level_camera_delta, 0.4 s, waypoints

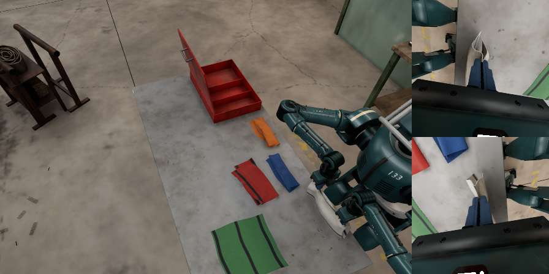R 479 1177 643, 0 100 0, 94 0 34, 2. L 540 1176 478, 0 100 1, -94 1 -33, 2. Base. Camera 1319, -2 78 62, 100 3 0

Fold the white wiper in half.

R500500500501500500498 L500500499500500500499 B500500500
